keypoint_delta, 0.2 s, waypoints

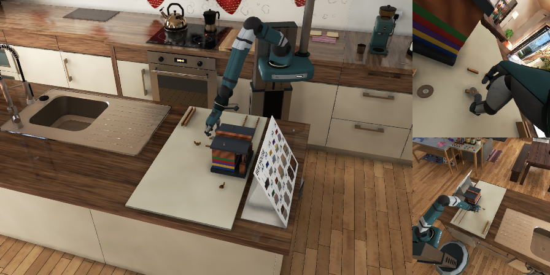R 11 1184 1641, -2 100 -2, -69 -3 -72, 20, tips 17 22 106, 17 71 107, 6 43 74. Base. Camera 1227, -1 59 81, 100 2 0

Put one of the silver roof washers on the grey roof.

R500509499503500503497500497t500500499i500500500m500500501 B500500500
